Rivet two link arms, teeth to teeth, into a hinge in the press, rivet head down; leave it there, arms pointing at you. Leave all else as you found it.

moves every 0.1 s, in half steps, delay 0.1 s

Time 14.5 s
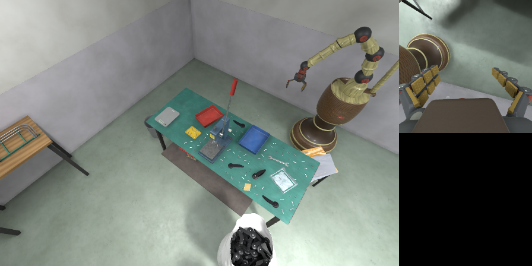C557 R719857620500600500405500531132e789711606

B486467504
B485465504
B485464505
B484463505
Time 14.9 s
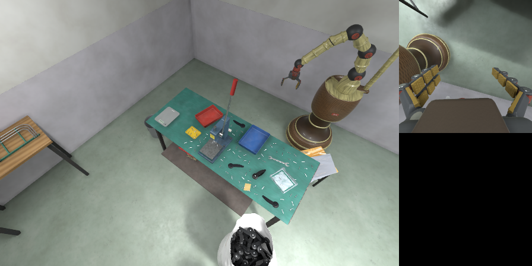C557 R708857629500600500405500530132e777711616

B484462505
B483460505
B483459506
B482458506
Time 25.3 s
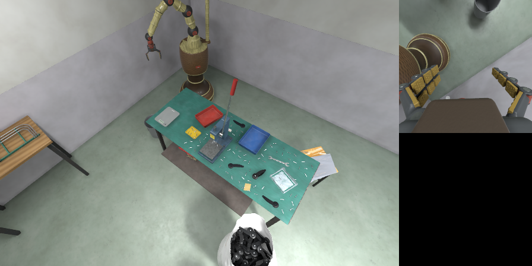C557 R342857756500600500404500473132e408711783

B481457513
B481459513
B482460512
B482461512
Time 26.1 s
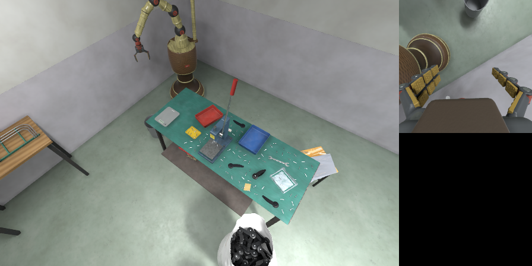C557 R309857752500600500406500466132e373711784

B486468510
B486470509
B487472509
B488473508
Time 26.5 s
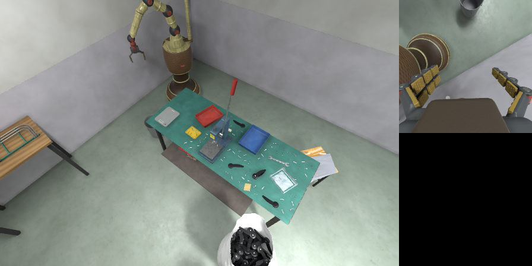C557 R296857750500600500407500464132e358711784

B488475508
B489477507
B490479507
B491480506
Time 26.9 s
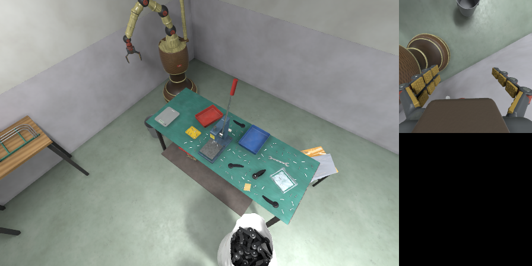C557 R285857748500600500408500461132e347711783

B492482505
B493485505
B494487504
B495489503
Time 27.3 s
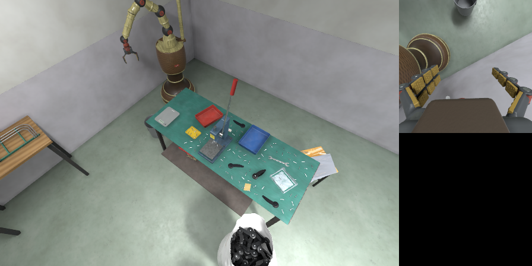C557 R278857747500600500408500460132e339711783

B496491503
B497493502
B498495502
B499497501
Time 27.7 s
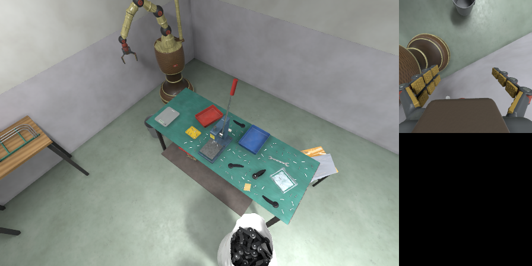C557 R274857746500600500409500459132e335711782

hold
hold
hold
B500498502
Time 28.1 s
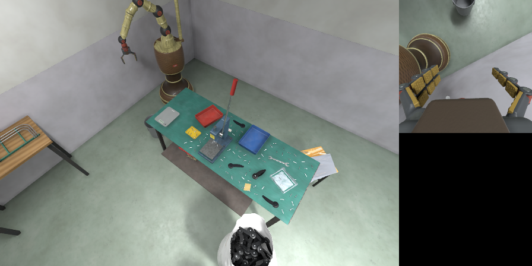C557 R274857745500600500409500459132e335711782

B499494506
B497490511
B496485516
B495480521
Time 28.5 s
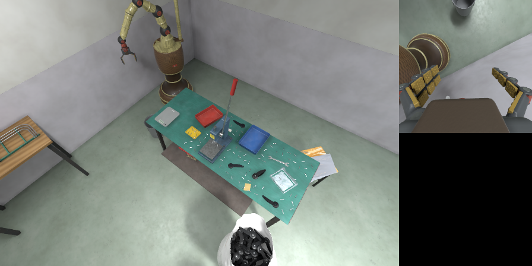C557 R273857743500600500410500457132e333711781

B495475526
B494470530
B493466534
B492463538
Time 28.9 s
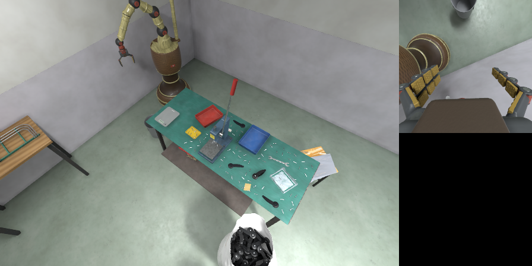C557 R268857733500600500413500451132e325711775

B491460542
B491457545
B491454548
B490452550
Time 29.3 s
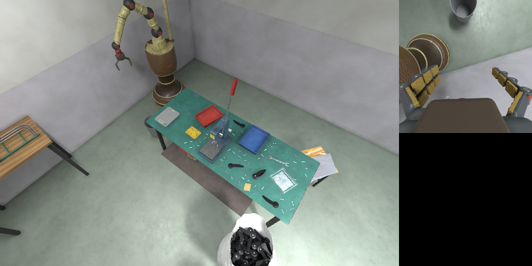C557 R263857716500600500420500441132e314711765

B490450552
B490449553
B490448553
B490448553
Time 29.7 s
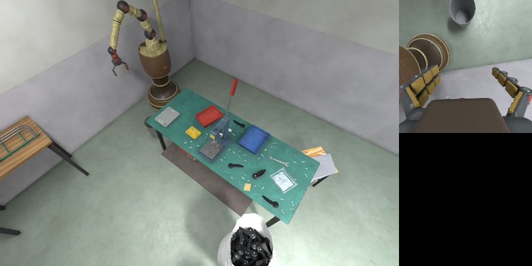C557 R259857694500600500430500429132e303711750

B490448554
B490449553
B490450551
B490452550
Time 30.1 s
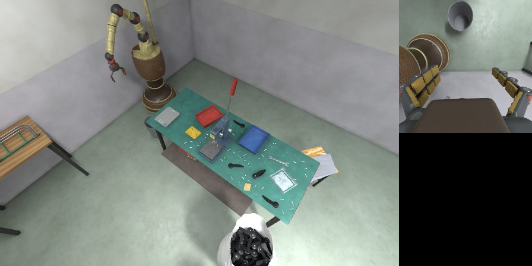C557 R259857670500600500442500419132e293711732

B491454548
B491456545
B492459541
B492463538
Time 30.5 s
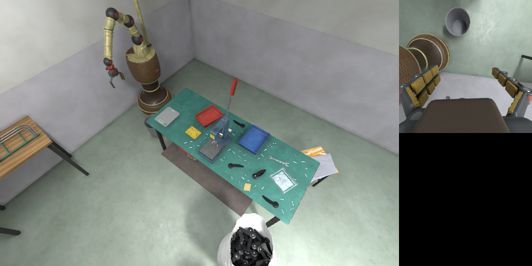C557 R261857649500600500454500411132e287711716

B493467534
B494471530
B495475526
B495480521
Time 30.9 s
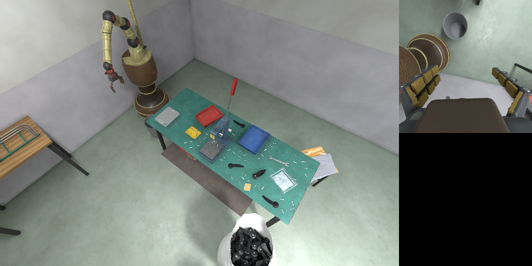C557 R265857634500600500463500407132e283711703

B496485516
B498490511
B499494506
B499497502
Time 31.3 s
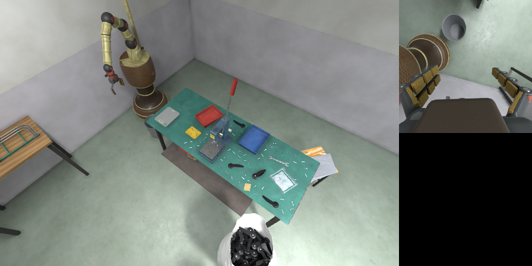C557 R268857627500600500468500405132e282711697

B499496500
B497492500
B495488500
B494484500
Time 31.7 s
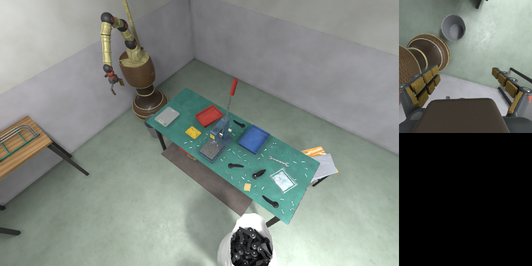C557 R267857626500600500469500405132e281711695

B493479500
B491475500
B490472500
B489468500
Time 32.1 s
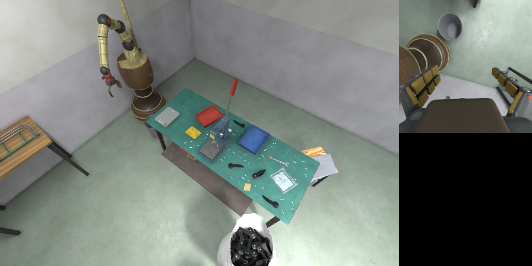C557 R262857618500600500469500405132e275711687

B488464500
B486461500
B485459499
B485457499
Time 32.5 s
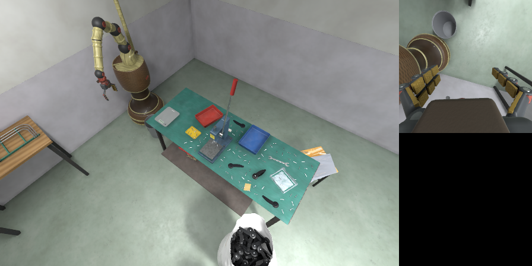C557 R252857606500600500469500405132e266711675

B484455500
B483453500
B483452500
B483451500
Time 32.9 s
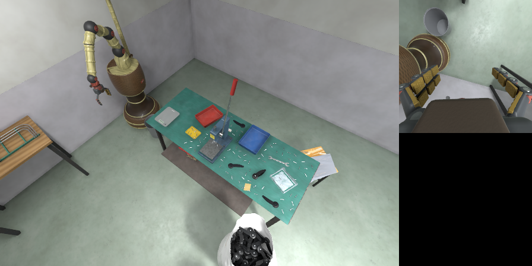C557 R240857590500600500468500405132e254711659

B483451500
B483451500
B483452500
B483452500
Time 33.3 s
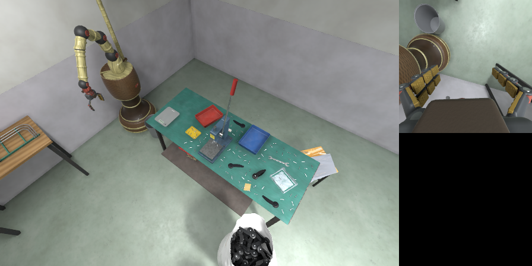C557 R226857572500600500468500405132e240711642

B484453500
B484455500
B485458500
B486460500
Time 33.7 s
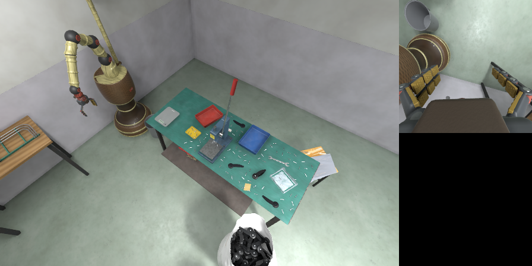C557 R213857555500600500468500405132e227711625

B487462500
B487465500
B489469500
B490472500
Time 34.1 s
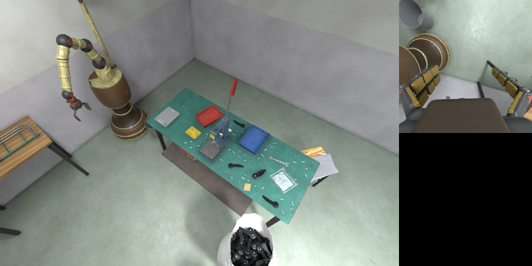C557 R203857542500600500468500405132e217711611

B491476500
B493480500
B495484500
B496488500
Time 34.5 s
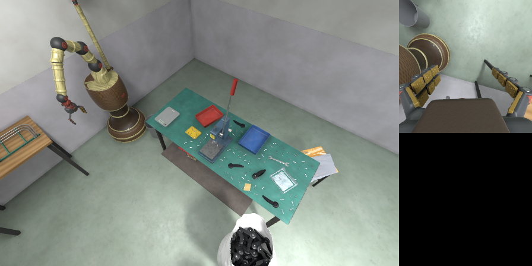C557 R196857533500600500468500405132e210711602

B497493500
hold
B501498500
B502495502
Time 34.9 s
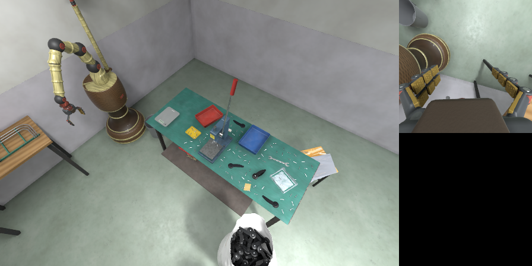C557 R193857530500600500468500405132e208711600

B503491504
B505487506
B507483507
B508479509
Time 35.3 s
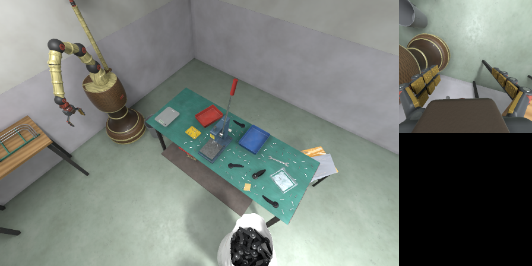C557 R195857526500600500469500405132e208711595

B509475511
B510472512
B511469513
B513465515
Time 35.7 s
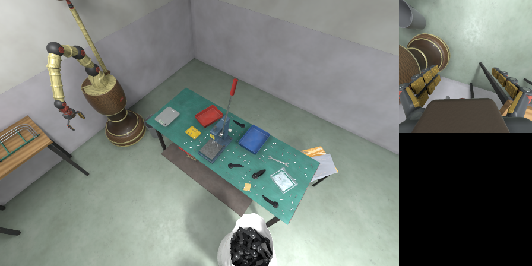C557 R199857514500600500472500404132e211711584

B514461517
B515458518
B517455519
B518452521
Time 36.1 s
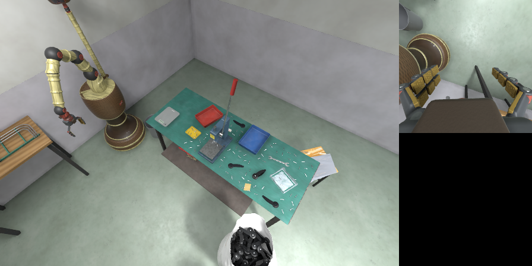C557 R207857497500600500477500403132e215711567

B519449522
B520447523
B521444524
B522441525
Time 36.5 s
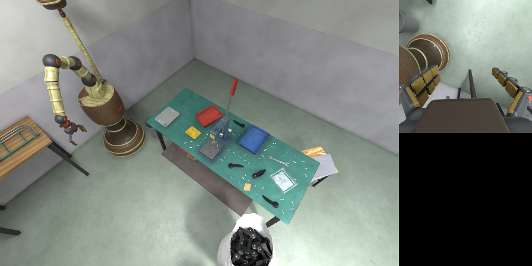C557 R219857474500600500483500401132e222711545

B523439526
B524438527
B525436528
B525434528
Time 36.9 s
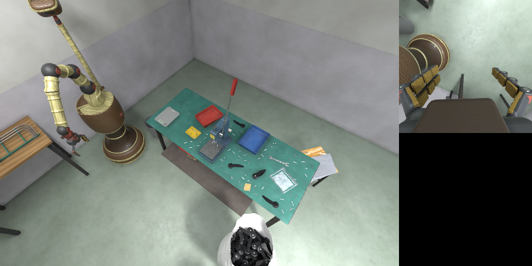C557 R234857448500600500491500400132e233711519

B526432529
B526431530
B527430530
B527429531
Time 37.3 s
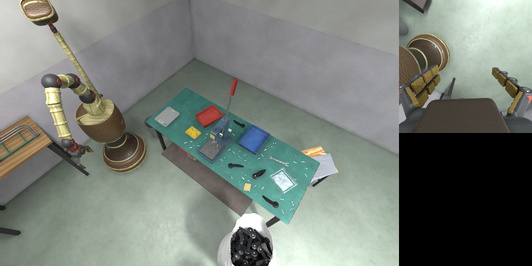C557 R255857420500600500500500400132e247711490

B528428531
B528428531
B528427531
B527427531
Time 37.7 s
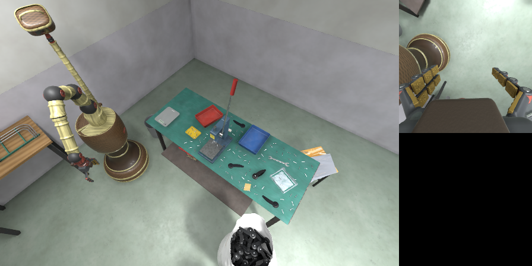C557 R279857392500600500509500400132e264711462

B527428531
B528428531
B528429531
B527430531
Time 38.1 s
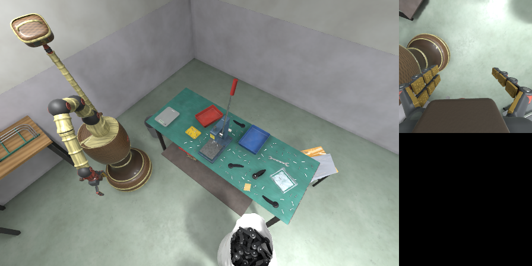C557 R305857366500600500518500402132e284711434

B527430530
B526431529
B526433529
B525434529
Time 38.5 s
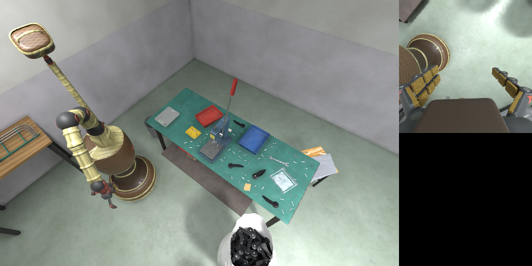C557 R333857344500600500527500404132e306711410

B524436528
B523438527
B523440525
B522442524
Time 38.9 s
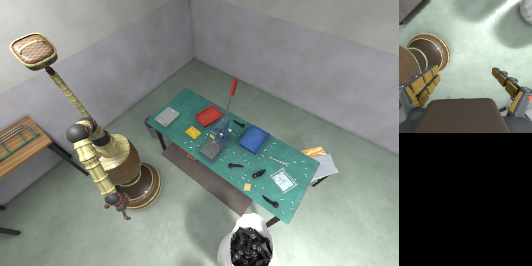C557 R361857326500600500535500406132e328711389

B521445524
B520448523
B519450521
B517453520
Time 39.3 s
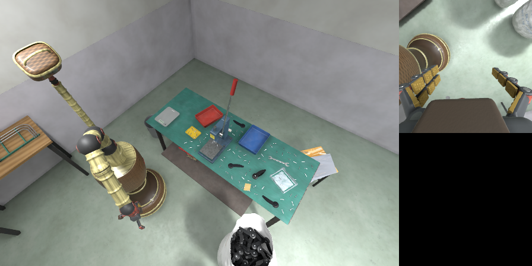C557 R385857312500600500541500409132e349711373

B516456519
B515460518
B514463516
B513466514
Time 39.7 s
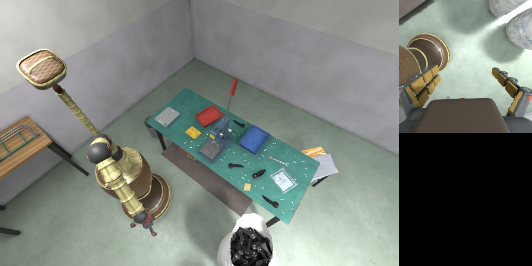C557 R406857302500600500546500411132e366711361

B511469513
B510473512
B508477510
B507481508
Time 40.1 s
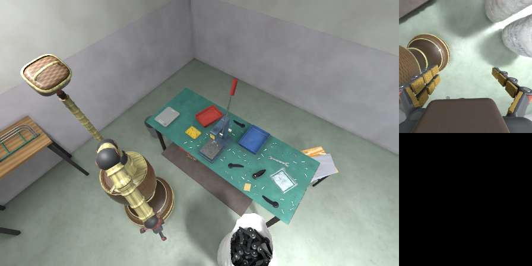C557 R421857296500600500550500413132e378711353

B506484507
B504488505
B503492503
hold
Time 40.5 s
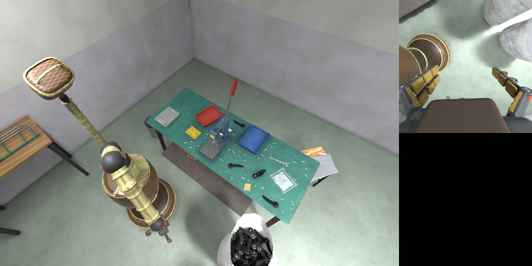C557 R428857293500600500552500414132e384711349

hold
hold
hold
hold
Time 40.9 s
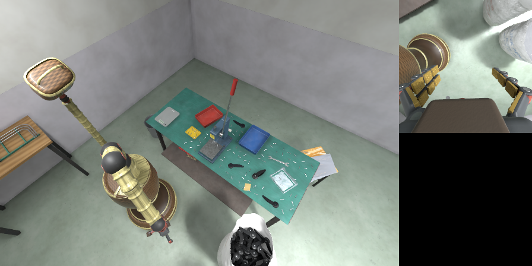C557 R429857293500600500552500415132e385711349

R500498512
R502500527500502500494
R505502548
R509504567500504500487
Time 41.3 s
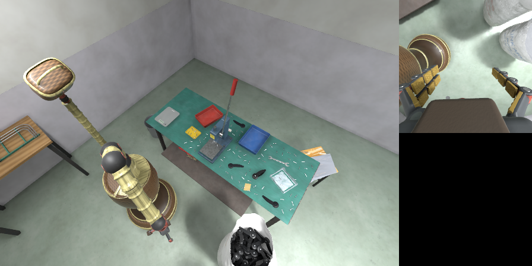C557 R430857295500600500551500414132e386710350

R511508591500504500500
R516508606500506500479
R517510620502506499500
R518510622502506499478
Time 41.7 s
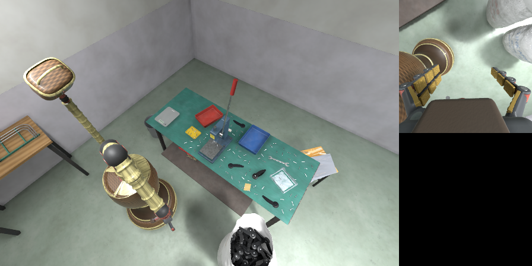C557 R433859313499600499548500412125e386708358

R518512622502506499500
R519512623502506499487
R519512623503506498500
R517510624503506498488
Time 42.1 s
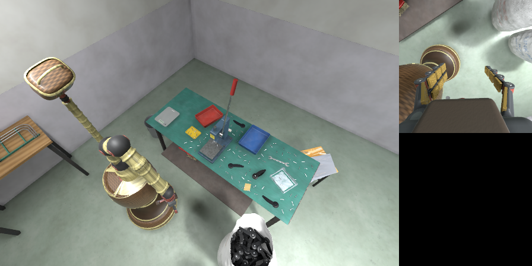C557 R437862339499600499544499410100e388706370

R517512624503506498500
R519510623503506498488
R517510624504506500500
R519510623503506498488
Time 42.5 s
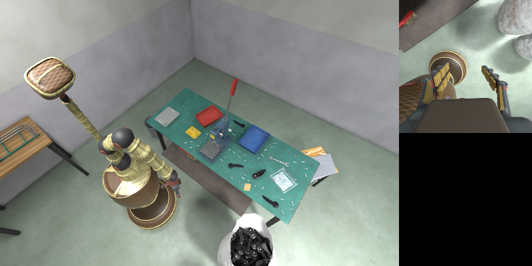C557 R441865366500600498540499408085e391706381

R519510623503506498500
R519508623504506500489
R520506625504506500500
R520506625504506500489
